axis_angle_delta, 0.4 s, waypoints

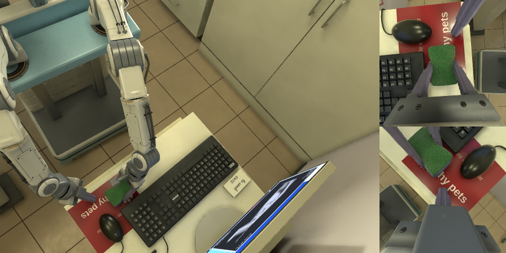R 769 -180 17, 30 31 -90, 73 -69 0, 0. L 802 -85 26, 4 -43 -90, -99 -11 0, 49. Camera 972 -122 1110, -20 33 -92, 57 81 16

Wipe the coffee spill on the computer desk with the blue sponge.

right position: -0.1 0.0 -0.4; rotation: -0.57 0.81 -0.16 0.3; gripper: 0.0
left position: -1.8 -0.1 -0.2; rotation: 0.91 -0.35 0.21 0.1; gripper: 4.8
